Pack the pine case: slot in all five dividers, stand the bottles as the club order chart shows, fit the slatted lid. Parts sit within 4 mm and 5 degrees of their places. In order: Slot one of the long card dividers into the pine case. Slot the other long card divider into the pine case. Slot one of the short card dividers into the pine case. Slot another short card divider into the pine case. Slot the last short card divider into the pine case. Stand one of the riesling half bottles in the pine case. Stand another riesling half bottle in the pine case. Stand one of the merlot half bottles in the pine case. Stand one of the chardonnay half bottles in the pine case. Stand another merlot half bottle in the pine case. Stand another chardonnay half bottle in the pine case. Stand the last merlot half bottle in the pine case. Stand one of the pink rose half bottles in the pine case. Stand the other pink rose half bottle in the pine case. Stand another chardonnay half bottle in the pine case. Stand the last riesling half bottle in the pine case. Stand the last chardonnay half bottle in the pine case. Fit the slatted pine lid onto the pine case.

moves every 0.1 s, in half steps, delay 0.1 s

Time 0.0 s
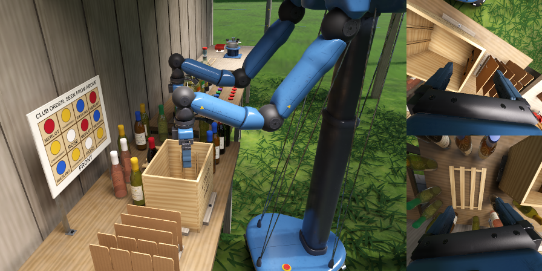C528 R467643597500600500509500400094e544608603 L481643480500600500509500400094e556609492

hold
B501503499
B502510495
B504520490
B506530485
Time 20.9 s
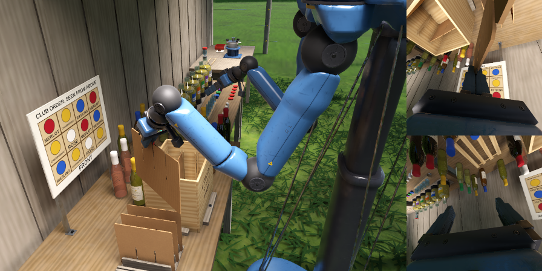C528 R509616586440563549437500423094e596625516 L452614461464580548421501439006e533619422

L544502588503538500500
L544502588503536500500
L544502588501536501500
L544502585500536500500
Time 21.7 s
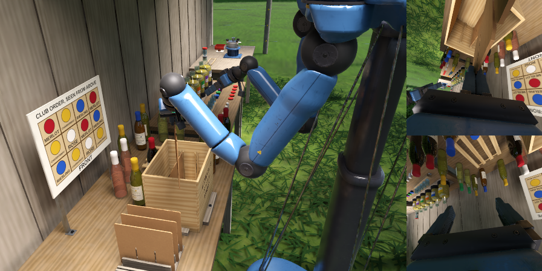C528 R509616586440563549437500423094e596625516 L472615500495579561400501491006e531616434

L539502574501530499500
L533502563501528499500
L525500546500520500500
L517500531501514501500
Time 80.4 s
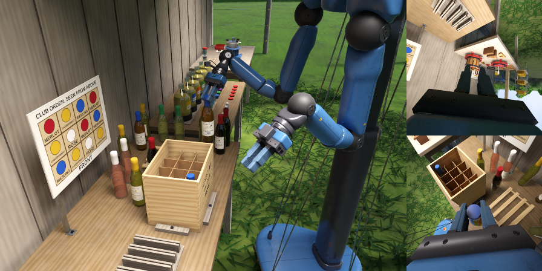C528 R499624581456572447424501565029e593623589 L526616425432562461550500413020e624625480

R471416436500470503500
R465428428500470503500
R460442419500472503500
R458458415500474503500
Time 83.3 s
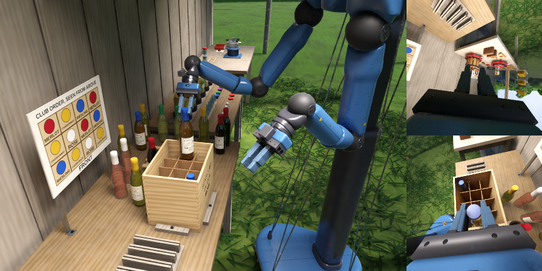C528 R478625536484571432402500522029e562612581 L526616425432562462550501413020e624625480

R503580503
R503590503
R504592501
R501588501
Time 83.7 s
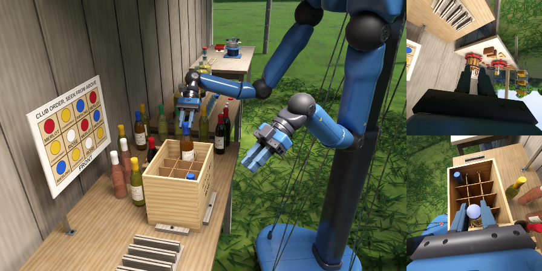C528 R478643536484571431402499522029e566614581 L526616425432562462550501413020e624625480

R501582501
R503570503
R504556501
R503538503
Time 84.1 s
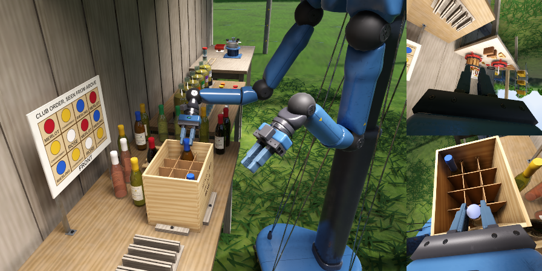C528 R478663536484571431402500522029e567615581 L526616425432562462550501413020e624625480

R501524501
R501510501
R503504500500500500510
R500500500500500500506
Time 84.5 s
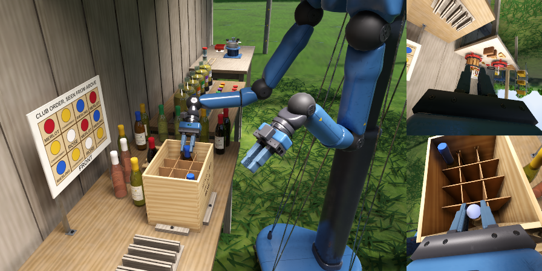C528 R478670537484571432402500522029e566614581 L526616425432562462550501413020e624625480

hold
hold
hold
hold
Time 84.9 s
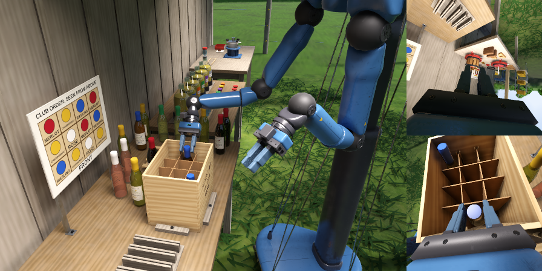C528 R478670536484571432402500522039e565614581 L527616425432562462550501413020e624624480

R503500500
hold
hold
hold
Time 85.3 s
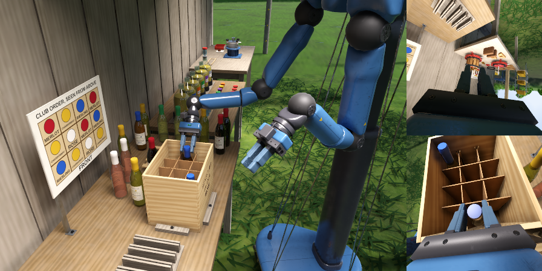C528 R478670536484571432402500522035e566614581 L526616425432562462550501413020e624624480

hold
R500478500
R500456500
R501452501
R503460506500502500509
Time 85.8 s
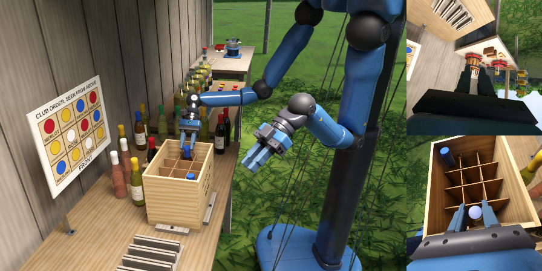C528 R478665537484571432403500522035e566615581 L526616425432562462550501413020e624624480

R511468523500510500500
R519478545500516500500
R529486570500524500500
R537490587500532500500
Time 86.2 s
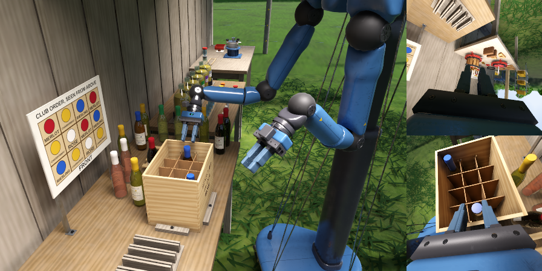C528 R480658542480572433404500529041e572617583 L526616425432562462550501413020e624625480

R543496595500534500500
R544500597500534500500
R543502595500534500500
R541504597500534500500
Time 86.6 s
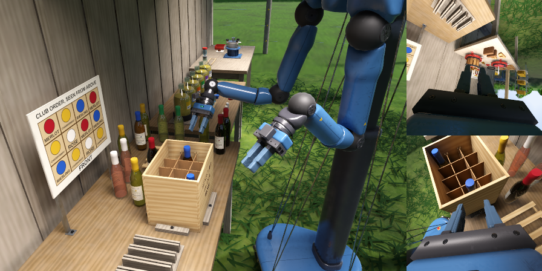C528 R489657563463572441415500552044e589623586 L527616425432562462549501413020e624625480

R540506598500534500500
R541506599500534500500
R543506598500536500500
R543506598500536500500
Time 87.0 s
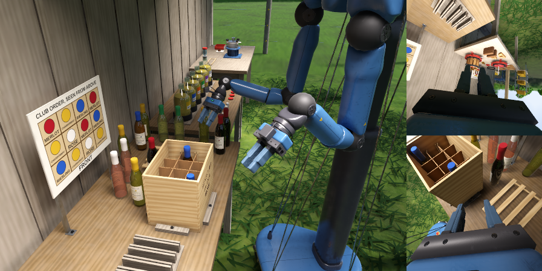C528 R498658584449571452431500573044e603625586 L527616425432562462550501413020e624625480

R543504601500534500500
R543506601500534500500
R543506598500534500500
R542506594501532499500
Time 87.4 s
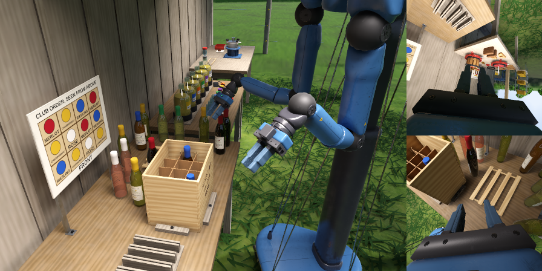C528 R508658607438571467453500588044e611625582 L527616425432562462550501413020e624625480

R535504584503528500500
R529504570501524501500
R524504553500518500500
R515504536501512499500
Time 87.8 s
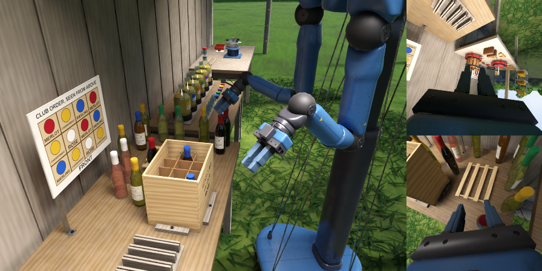C528 R516659625432571481473500596044e613625580 L527616425432562462550501413020e624625480

R508502520501508499500
R503500509
R500500503
hold
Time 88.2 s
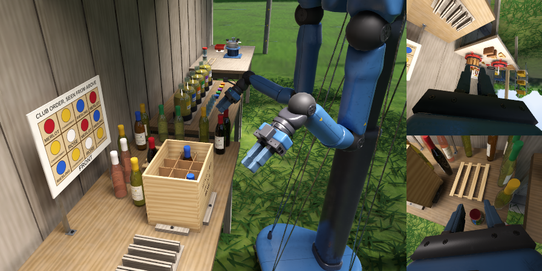C528 R519660630431571486480500598044e613625579 L527616425432562462550501413020e624625480

hold
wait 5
R499518496
R499536493
R500544494
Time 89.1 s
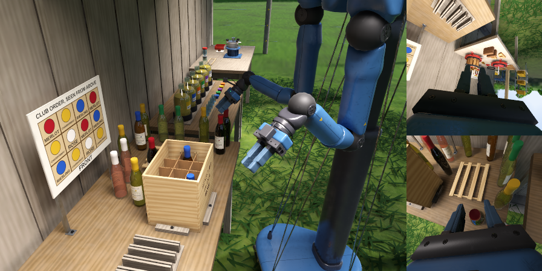C528 R518660630431571486480500598044e613625579 L527616425432562462550501413020e624624480

R500542497
R500534500
R500524500
R500514500
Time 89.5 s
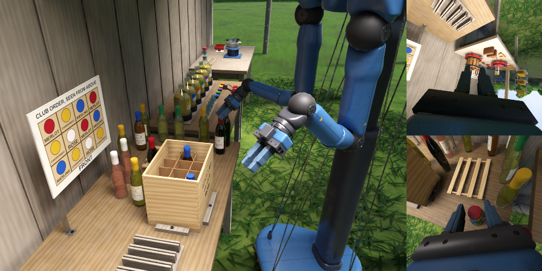C528 R518671629431571486479500598044e613625579 L527616425432562462550501413020e624625480

hold
R500500500
R500500500500500500473
hold
hold
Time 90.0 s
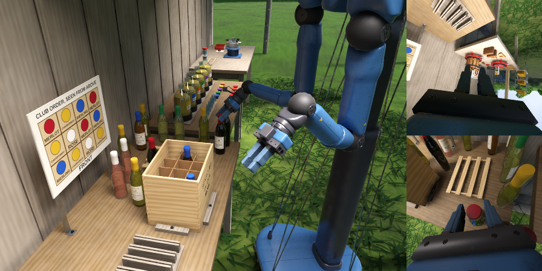C528 R518672629431571486479500598044e613625579 L527616425432562462550501413020e624625480

hold
hold
hold
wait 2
R500476497
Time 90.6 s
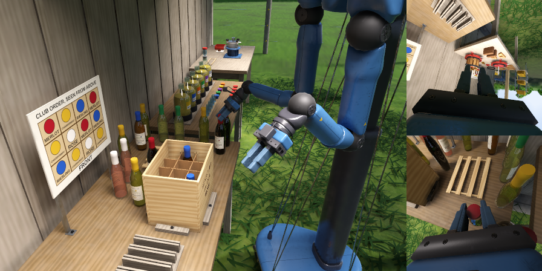C528 R518673629431571486479500598030e613625579 L527616425432562462550501413020e624625480

R499450493500496500500
R489422480500492503500
R483404463500490503500
R479402447500488503500
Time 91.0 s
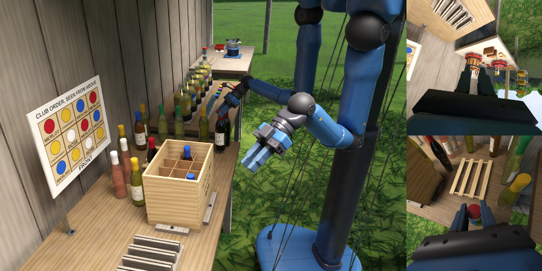C528 R518666628432572484478500597030e613625579 L526616425432562461550500413020e624625480

R475408438501488504500
R471414433501488504500
R470418432500488503500
R470420429500488503500
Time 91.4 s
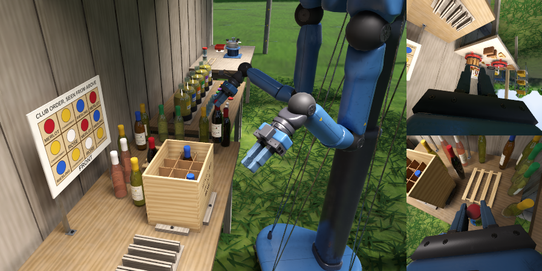C528 R512644614434572478468500595030e612625581 L526616425432562461550501413020e624625480

R470418429500486503500
R470418429500486503500
R470420429500488503500
R471422428500488503500
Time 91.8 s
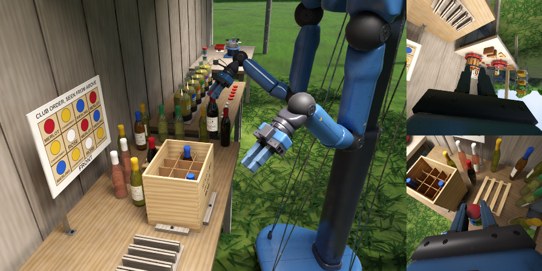C528 R505627598436572471459500591030e605625585 L526616425432562461550500413020e624625480

R470424426500488503500
R465430422500488503500
R463440416500488503500
R463450411500488503500
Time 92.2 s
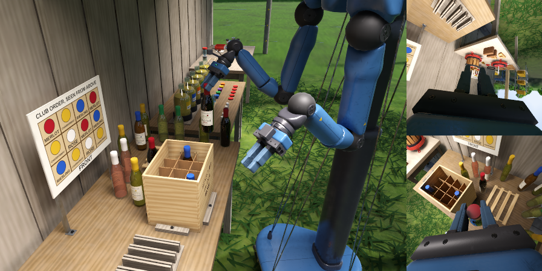C528 R498612581439572466451500587030e592623588 L526616425432562461550500413020e624625480

R463462408499488501500
R461474403499490501500
R460484402501490501500
R460492405500490500500
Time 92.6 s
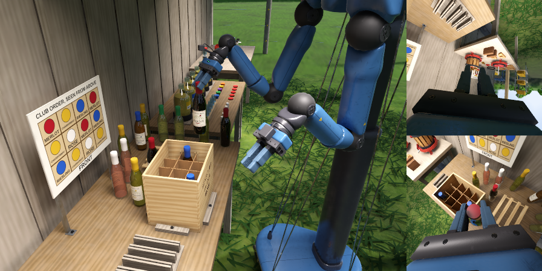C528 R489604560442571460444500583030e579620584 L526616425432562461550500413020e624625480

R460498405500492500500
R460500405500492500500
R463500411500492500500
R468500422500494500500
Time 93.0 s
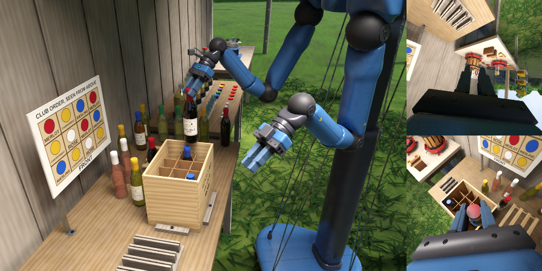C528 R480604538445571457438500579030e570616576 L526616425432562461550500413020e624625480

R474500436500494500500
R481498455
R488496470499498501500
R493496484
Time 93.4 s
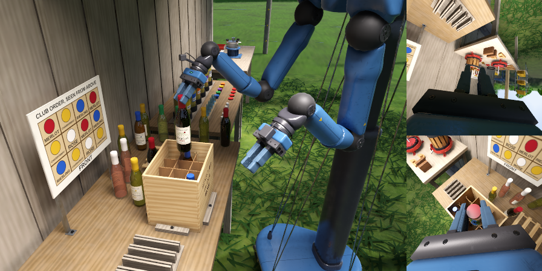C528 R473605523447571454435500576030e565612569 L526616425432562462550501413020e624625480

R499496496500498500500
R501496501
hold
hold
